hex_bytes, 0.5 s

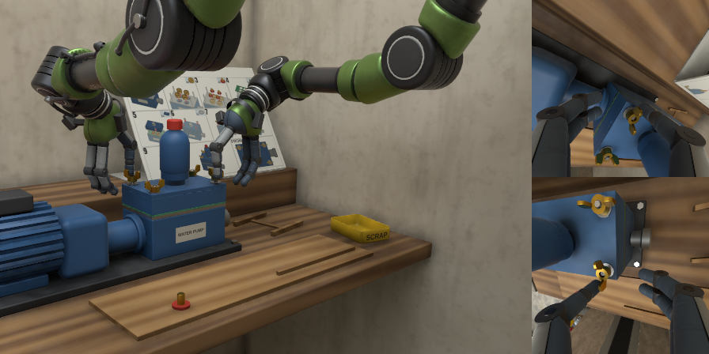R -65 219 1052, -21 95 -22, 63 31 71, 50, tips 0 -34 145, 12 33 147, -12 33 147. L -273 220 994, 11 95 29, 35 -31 89, 50, tips 0 34 145, 12 -33 146, -12 -33 146. Base. Camera 375, 1 21 98, 100 -3 0

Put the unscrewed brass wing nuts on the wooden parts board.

8AF6C980E4B67FE7F9BEC80087C80980078A80080078A80074F93680DB457FF805B558007A17FA80085D7FE80085D7FE800800800
